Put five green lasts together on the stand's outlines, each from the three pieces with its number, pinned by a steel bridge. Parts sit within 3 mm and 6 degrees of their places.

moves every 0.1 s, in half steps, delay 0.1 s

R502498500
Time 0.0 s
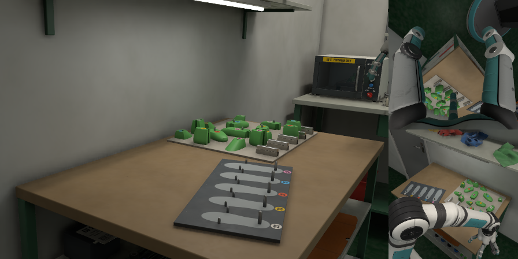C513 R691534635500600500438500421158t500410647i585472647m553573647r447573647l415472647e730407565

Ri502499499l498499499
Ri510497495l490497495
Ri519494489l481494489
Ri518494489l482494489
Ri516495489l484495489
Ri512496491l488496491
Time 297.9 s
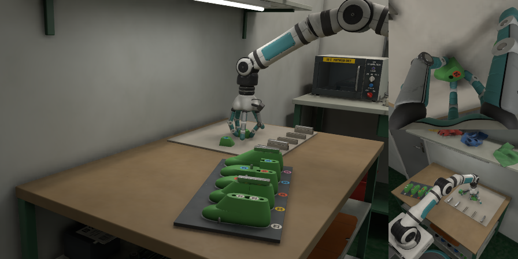C513 R550590620500600500412500548041t500472646i607465634m516524647r483524646l394466635e624481566

Ri494502504l498499498
Rl498499498
hold
Rl498500498
hold
hold
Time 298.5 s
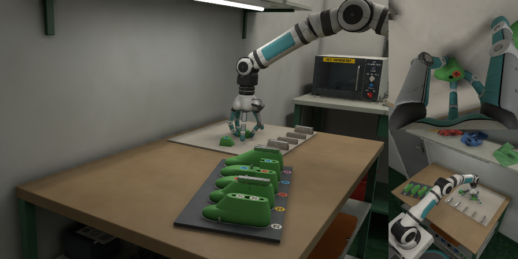C513 R550590620500600500412500548041t500472646i599467640m516524647r483524646l396466636e624481566

Rl497499498
Rl497499497
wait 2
R502482500
R502462498
R501436490500498502500
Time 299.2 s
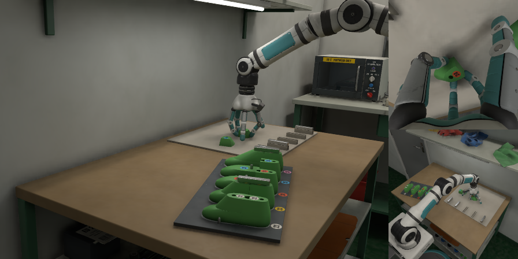C513 R550589620500600500412500548041t500472646i599467640m516524647r484524646l392465632e624481566

R501418478500492500500
R497422444500480500500
R492442412500468500500
R488462395500460500500
R487480389500456498500
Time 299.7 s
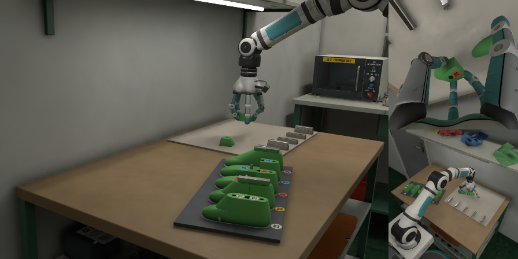C513 R549571608499600500406499535041t500472646i599467640m516524646r484524646l392465632e627464558

R489490387500456498500
R489494387498456500500
R489496387498454500500
R489496389500454500500
R489496387500456500500
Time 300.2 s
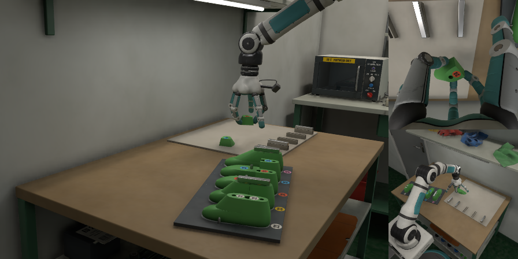C513 R545568577500600501400500492041t500472646i599467640m516524646r484524646l392465632e627453543

R489494387498456500500
R491496388498454500500
R489496389498454500500
R489496387500456500500
R489496387500456500500
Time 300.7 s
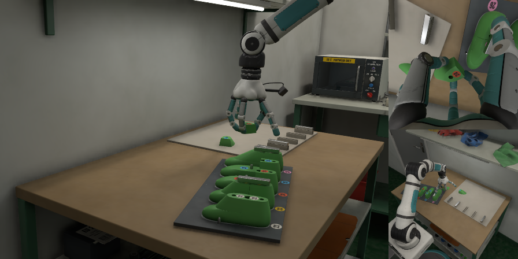C513 R542568545500600500413500450041t500472646i599467640m516524646r484524646l392465632e626449529

R489496389498456502500
R489496389498456502500
R489496389498456500500
R489496389500456500500
R489500389500456500500
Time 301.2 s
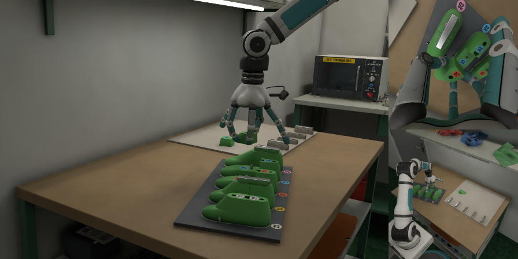C513 R538567513499600500442500419041t500472646i599467640m516524646r484524646l392465632e625449515

R489506393498460500500
R493514408498472500500
R496520430498484500500
R497522458498492502500
R500522484
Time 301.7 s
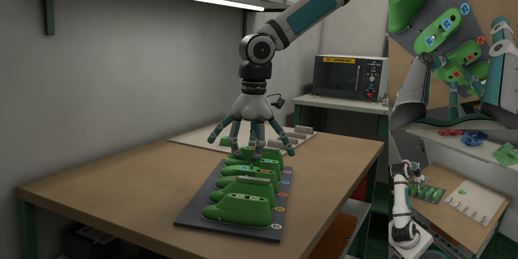C513 R535571487500600500470500405041t500472646i599467640m516524646r484524646l392465632e622455503

R502512498
hold
hold
R504498500
hold
hold
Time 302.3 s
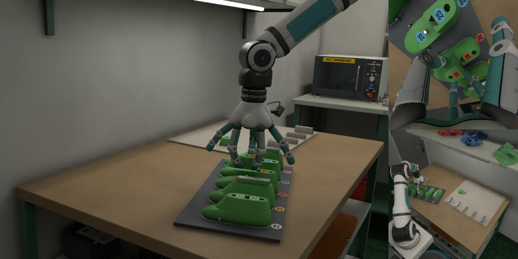C513 R535574484499600499471499404041t500472646i599467640m516524646r484524646l392465632e621456502

hold
hold
hold
hold
R502496502
hold
hold
R504498502
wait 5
R502500502
R502504502502500502500
R504510500
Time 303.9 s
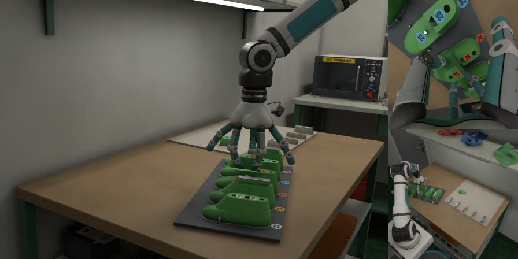C513 R535574484499600499471499404041t500472646i599467640m516524646r484524646l392465632e621456502

R506514499
R504516500
R504516500
R504516500
R504514502
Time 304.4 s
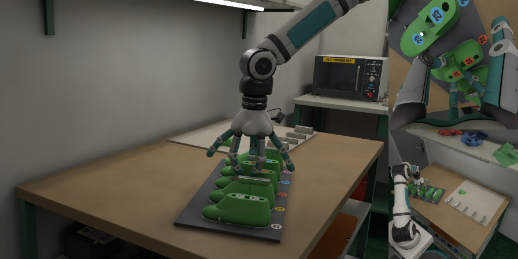C513 R535579484498600500471500404041t500472646i599467640m516524646r484524646l392465632e619458501

R502512502
R502510500
R504504500498498500500
R504500500
hold
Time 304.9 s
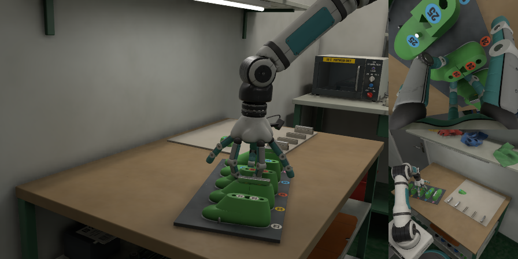C513 R536583484498600500472499404041t500472646i599467640m516524646r484524646l392465632e618460501

hold
R502498502
hold
Rt500506497m497495498r502495498l497499498
Rt500502499m499498499r501498499l499500499
R504494500t500499500m501500500r500501500l501500500
Rm501501500
Rt500499500r499501500l501500501
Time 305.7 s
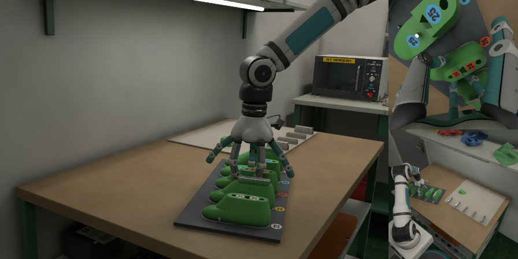C513 R536583484498600499472499404043t500470647i599467640m516524647r483525646l392465632e618460501

Rm501501500r499501500
Rt500497500m502502500r498502500
Rt500494500i504499497m504505500r496505500l499500499
Ri509497494m504504500r496504500l497499498
Ri510497492l498499499
R502496502i508498493
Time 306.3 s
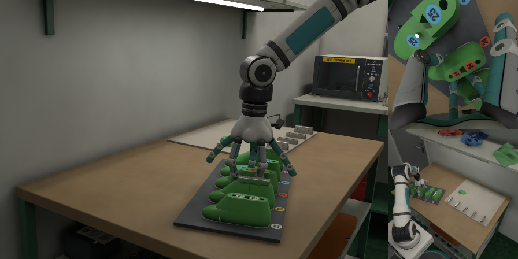C513 R536582484498600499472499404056t500464647i608465634m521529647r479529646l389464631e618460501

R502486502t500497500m503503500r498503500l498499499
R502470502t500493500m504505500r496505500
R503444510500502500500t500491500m505507500r495507500
R503426522500504500500i504498497m504506500
R500438554500518500500
